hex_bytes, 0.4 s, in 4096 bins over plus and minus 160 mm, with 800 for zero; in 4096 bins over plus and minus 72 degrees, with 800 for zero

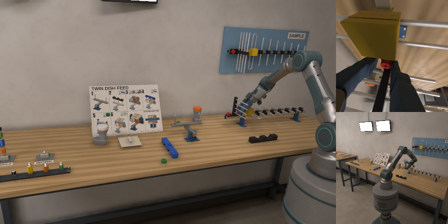R 515 530 1596, -58 81 -5, 9 1 -100, 36. Base. Camera 631, 2 33 94, 100 -5 0

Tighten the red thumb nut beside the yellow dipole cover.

86A79E7C255D80143F9A6800800800
